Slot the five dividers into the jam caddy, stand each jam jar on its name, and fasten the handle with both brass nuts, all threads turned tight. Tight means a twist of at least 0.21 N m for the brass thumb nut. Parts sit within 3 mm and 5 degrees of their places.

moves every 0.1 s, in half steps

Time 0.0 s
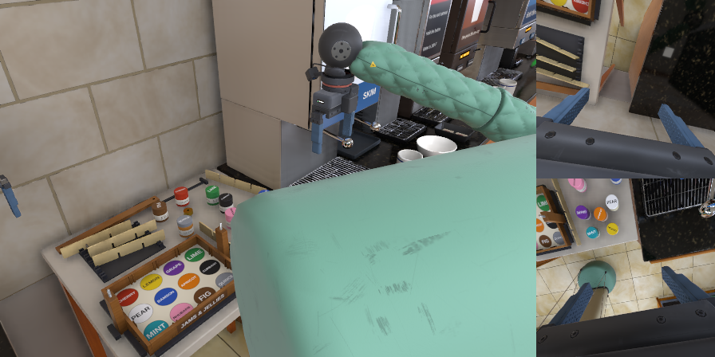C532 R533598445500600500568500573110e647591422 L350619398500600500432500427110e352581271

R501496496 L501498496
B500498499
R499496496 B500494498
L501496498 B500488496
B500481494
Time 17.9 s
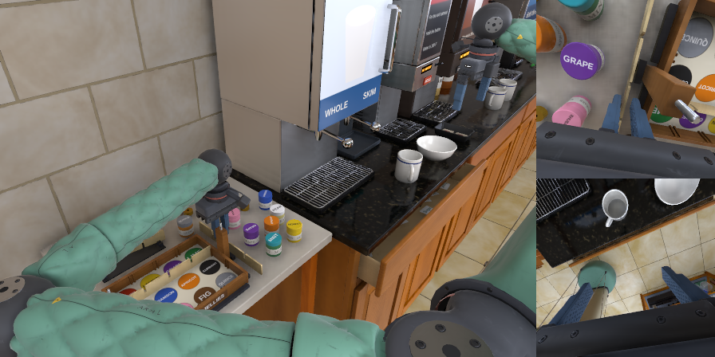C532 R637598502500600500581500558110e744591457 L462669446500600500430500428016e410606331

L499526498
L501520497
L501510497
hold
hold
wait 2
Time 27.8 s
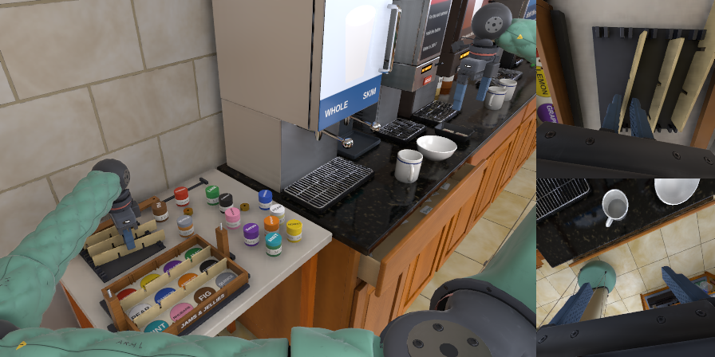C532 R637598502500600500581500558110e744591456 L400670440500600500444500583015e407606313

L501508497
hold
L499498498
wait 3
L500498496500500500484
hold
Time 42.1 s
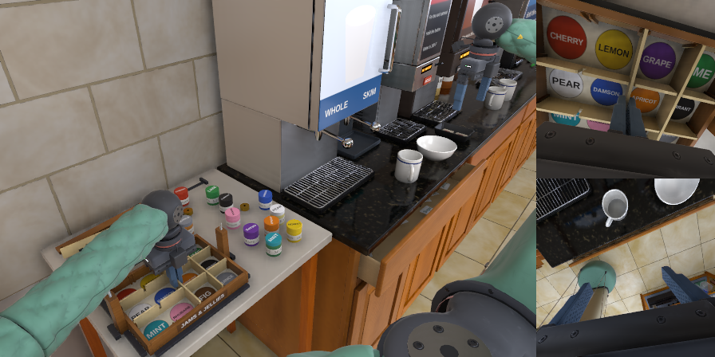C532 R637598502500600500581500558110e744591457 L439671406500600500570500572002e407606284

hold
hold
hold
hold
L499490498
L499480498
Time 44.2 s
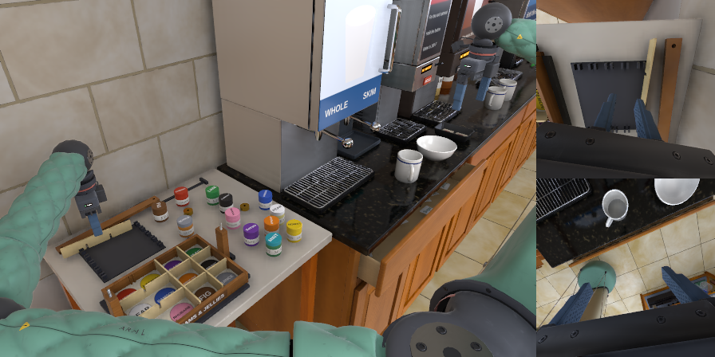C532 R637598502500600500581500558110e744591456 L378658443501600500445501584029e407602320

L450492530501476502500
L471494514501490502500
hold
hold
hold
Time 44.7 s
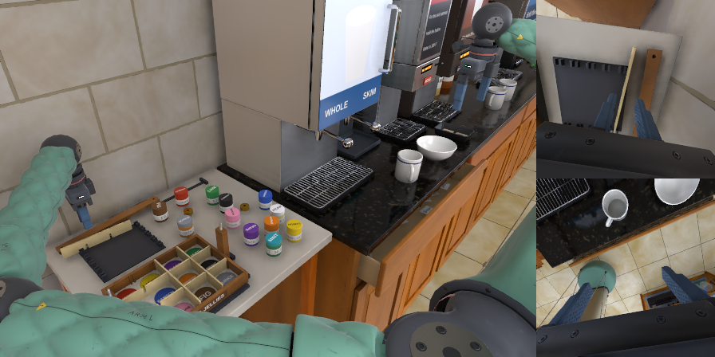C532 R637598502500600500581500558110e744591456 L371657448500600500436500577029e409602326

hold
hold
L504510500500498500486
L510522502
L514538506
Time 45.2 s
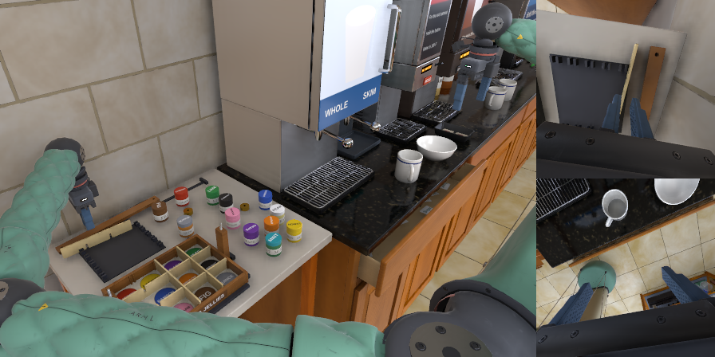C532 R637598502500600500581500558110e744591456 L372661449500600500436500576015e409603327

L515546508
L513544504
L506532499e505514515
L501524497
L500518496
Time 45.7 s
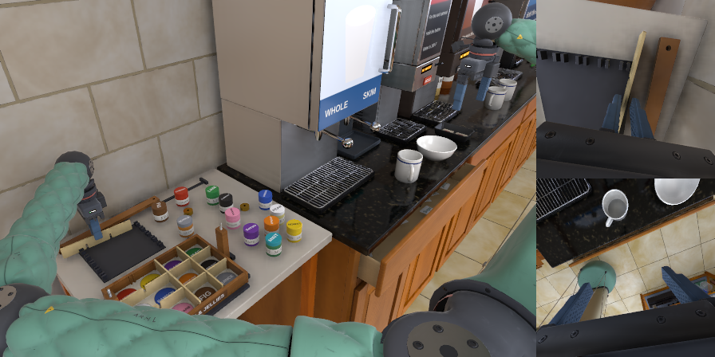C532 R637598502500600500581500558110e744591456 L374670450500600500436500577015e409606328

L501510497
hold
L499498498
hold
L500498496502500499484
hold
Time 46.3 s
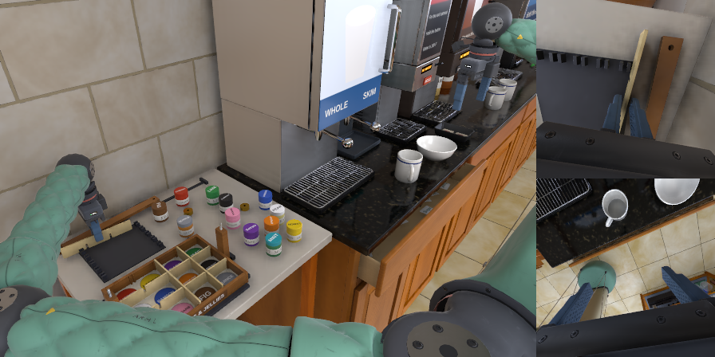C532 R637598502500600500581500558110e744591456 L374672450500600500436500577004e409607328

hold
hold
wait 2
L499482498
L502464495
L515446481500506500500
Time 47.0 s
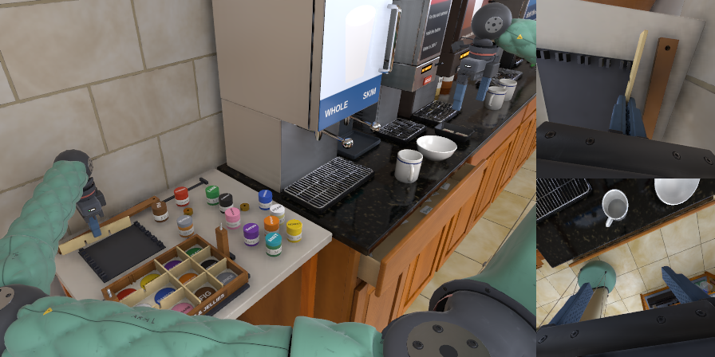C532 R637598502500600500581500558110e744591456 L374667449500600500436500577002e409606327

L534442461500514500500
L557452436500534500500e489482443
L577470417500552500500e489488420
L582486410500566500500e491494420
L580496413499570498500e495502424
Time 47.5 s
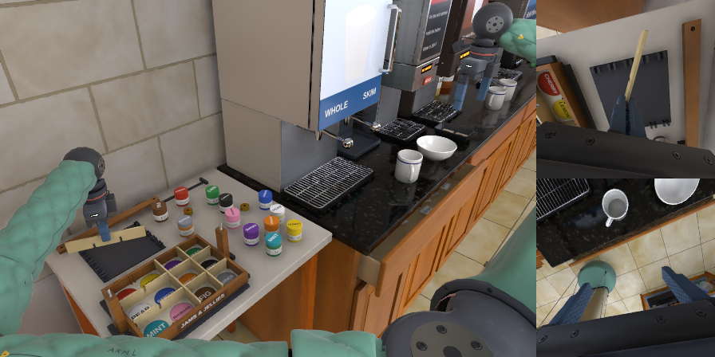C532 R637598502500600500581500558110e744591456 L391659432499600501471499596002e406602307

L574500420499572498500e498504434
L571498424499572498500e500498437
L571500424499572498500
L572496421499572498500
L577496417499572498500
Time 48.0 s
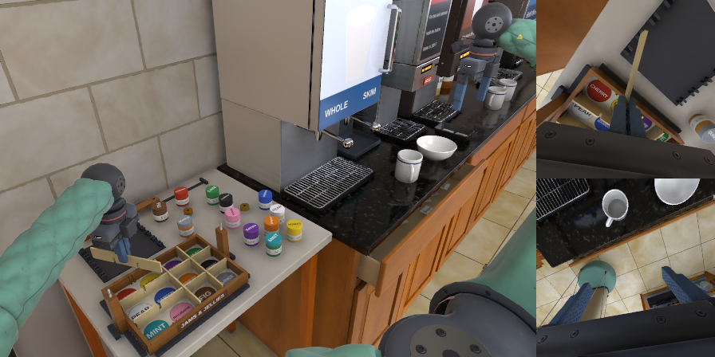C532 R637598502500600500581500558110e744591457 L410658413500600501533500594002e406602287

L579498416499568498500
L576502419500560500500e510500444
L569504427500548500500e510498448
L549508446499530498500e507500465
L529512465499516498500e504504480
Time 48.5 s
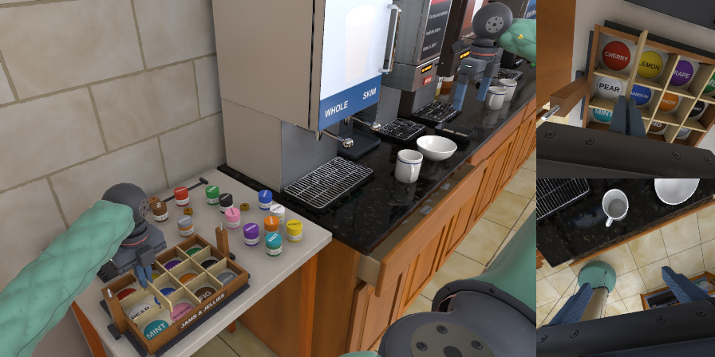C532 R637598502500600500581500558110e744590456 L426660396500600500569500573002e409601271

L512506485
hold
hold
L501498497
hold
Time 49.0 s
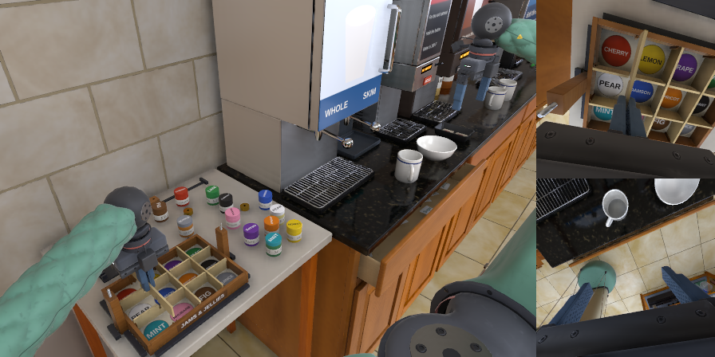C532 R637598502500600500581500558110e744591457 L427660395500600500570500572002e409601269

hold
L501508497496500497500
L501518497493500495500
L500520500493500495500
L498514501
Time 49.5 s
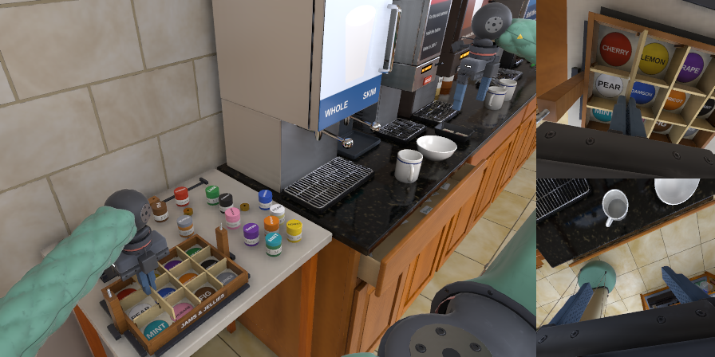C532 R637598502500600500581500558110e744591457 L427664395503600496570501572002e409602271

L499516498500500500500
L499520498504500503500
L500524496504500504500
L500526496504500504500
L500522496504500503500
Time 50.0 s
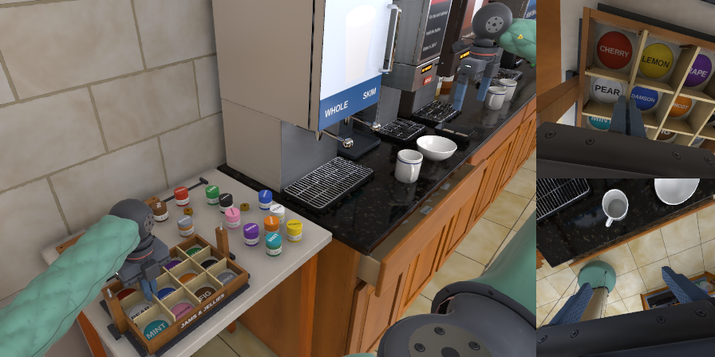C532 R637598502500600500581500558110e744591457 L427669395500600499570501572002e409604270

L501518497
L501510497
hold
hold
L501498497
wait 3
L499498498500500500540
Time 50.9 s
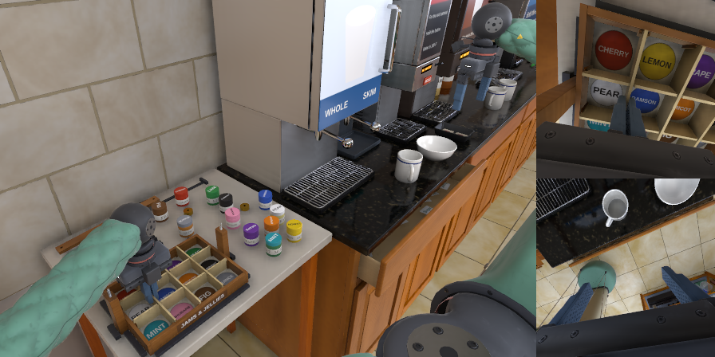C532 R637598502500600500581500558110e744591457 L427671395500600499570500572002e409604270

L499498498500500500540
L501498497500500500540
L501498497500500500540
L501498497500500500521
hold
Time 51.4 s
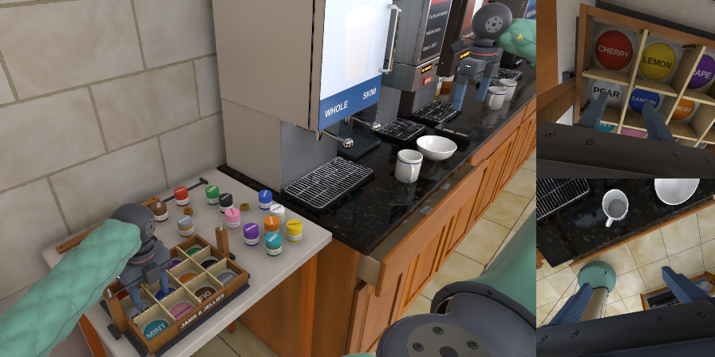C532 R637598502500600500581500558110e744591457 L427671395500600499570501572056e409605270

L501494497
L501484497
L501472506
L502460526
L506458557
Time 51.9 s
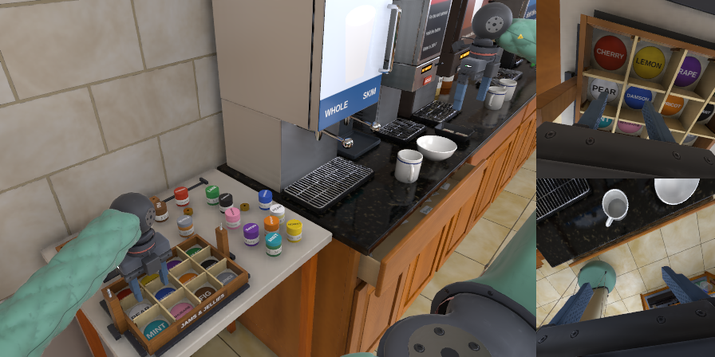C532 R637597502500600500581500558110e744591457 L427665398500600499570501572056e409604272

L511470597
L514484630e484502642
L516492647e490502659
L516494648503500501500e499504655
L516496644e508510650
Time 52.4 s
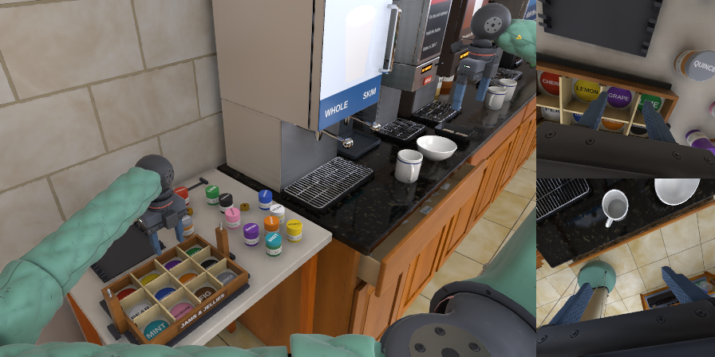C532 R636598503500600500581500558110e744591457 L431662433500600499570500572056e406604305

L515494633e516508644
L514496623e522506637
L510496600e522502612
L505498567
L501498538
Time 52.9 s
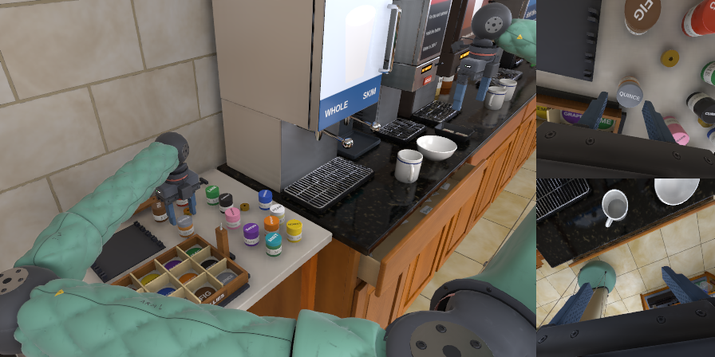C532 R637598502500600500581500558110e744591457 L434662459500600499570500572056e410604333

hold
L500496500
hold
hold
L501512497
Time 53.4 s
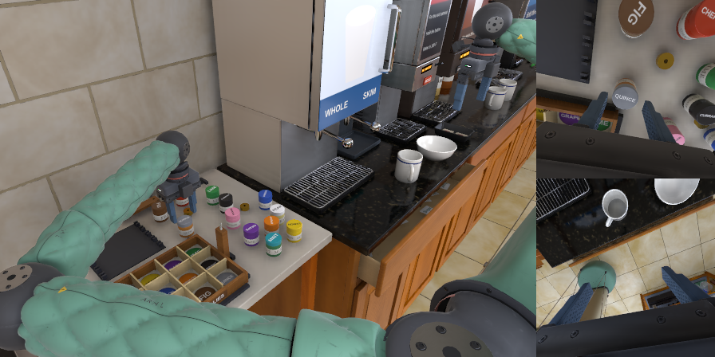C532 R637598502500600500581500558110e744591456 L434662460500600500570500572056e411604335

L502524495
L502530495
L500524496
L500516496
hold
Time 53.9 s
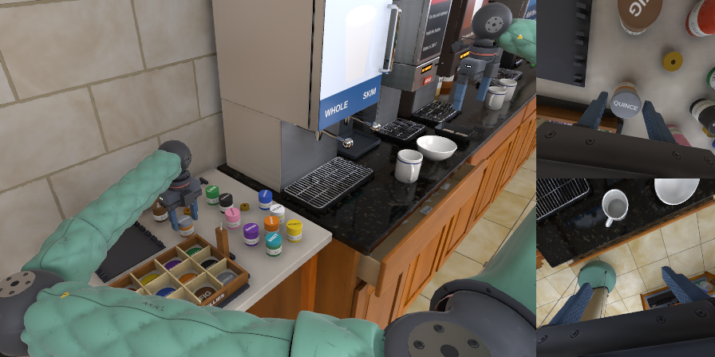C532 R637598502500600500581500558110e744591456 L434668460500600500570500572056e411607335

L499498498
hold
L499498498500500500482
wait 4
L501498497500500500493
hold
hold
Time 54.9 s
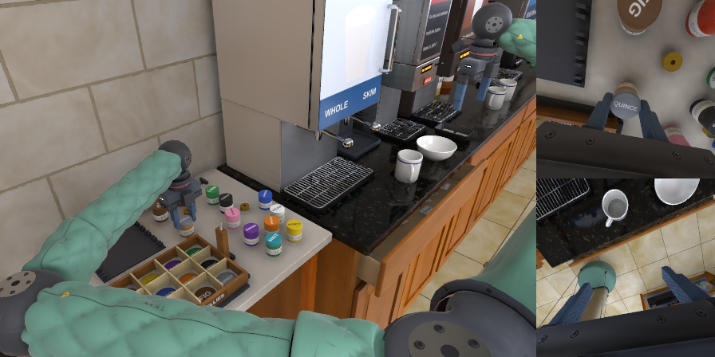C532 R637598502500600500581500558110e744591457 L434668460500600500570500572042e411607335

L500482496500500500504
L501464493
L504442478
L510430453e492470475
L516438416
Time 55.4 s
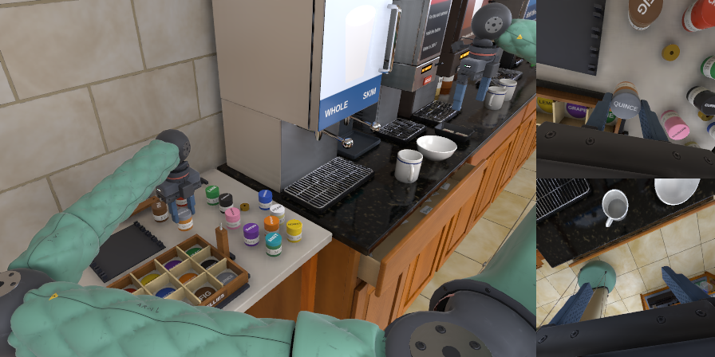C532 R637598502500600500581500558110e744591457 L436657454499600500570500572042e410603331

L524460387
L542482369
L560494374e489500411
L582500387e494500429
Re494488505 L598498406e498500456
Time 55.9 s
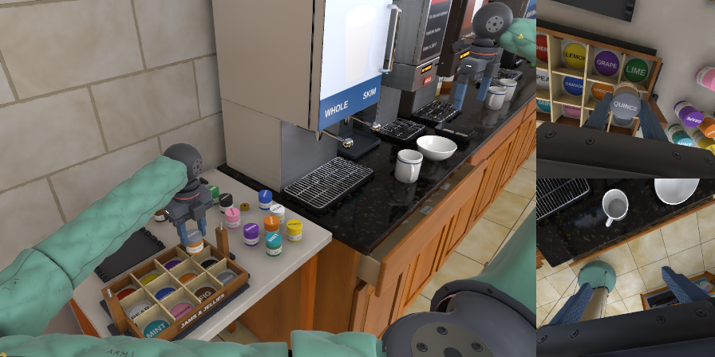C532 R637597502500600500581500558110e744591456 L451653424499600501570500572042e406601307

L603502424e499504480
L588508440e500508496
L563504460
L538508472
L516504487
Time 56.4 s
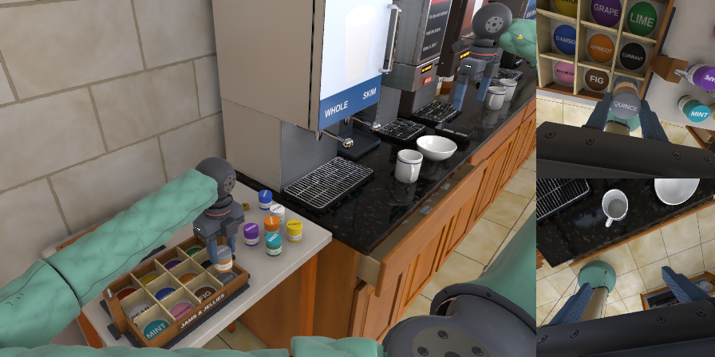C532 R637598502500600500581500558110e744591457 L468655413500600500570500572042e406602303

hold
hold
hold
Re497484504 L499512498e500502504
L498528496e501506506
L500542496
